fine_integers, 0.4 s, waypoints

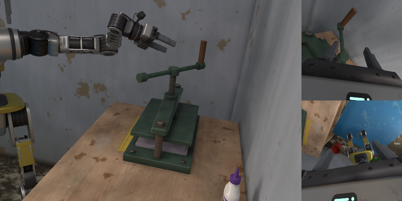R 340 30 481, 0 0 -100, 0 -100 0, 110. L 433 620 393, 35 87 -36, 86 -14 50, 71. Camera 1293 -4 624, -77 50 -40, 52 85 8
34005,2969,48107,-31394,0,-19,11000,43342,62027,39305,-14962,-17981,-15268,7064

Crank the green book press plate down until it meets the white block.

33995,2977,48112,-31392,5,-14,11000,42063,71219,40113,-17758,-12599,-14611,7064
